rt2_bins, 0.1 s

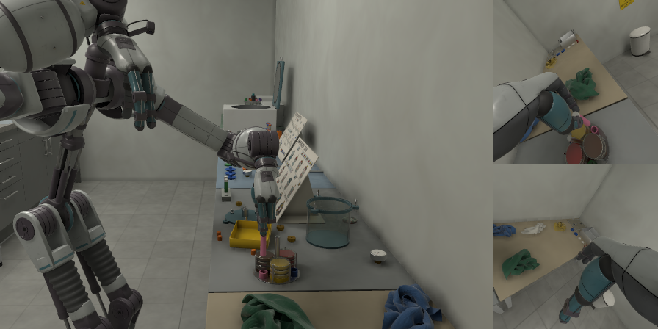R 460 -387 1298, -1 1 -100, 75 -67 -1, 119, tips 21 -14 152, 30 130 154, 6 130 155. L 660 -83 956, 3 -5 -100, -46 89 -6, 2, tips 22 -41 153, 25 -71 155, 9 -55 79. Base. Camera 953 -1176 1417, -29 93 -24, 95 30 1

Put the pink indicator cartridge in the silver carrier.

0 128 128 128 128 128 128 0 128 128 128 128 128 128 128 128 128 128 128 122 130 128 128 255 128 128 128 128 128 128 128 128 128 128 128 128
